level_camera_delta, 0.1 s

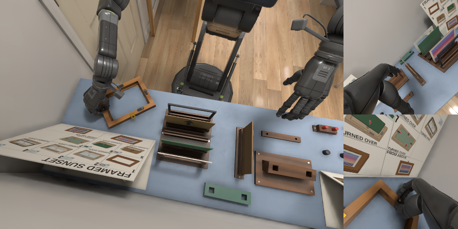R -294 661 271, 0 100 0, -78 0 -62, 13, tips 18 34 124, 24 63 125, 6 60 125, -10 43 56, -22 42 50. L 353 454 225, 0 100 0, 35 0 94, 96, tips 15 12 123, 21 -106 124, 4 -106 125, -13 -107 122, -28 -104 102. Base. Camera 1446, 1 94 35, 100 -1 0

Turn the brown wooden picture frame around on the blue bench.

R512499488499481499487t497529487i498486495m499486493r500500500l500500500 L500500500 B500500500
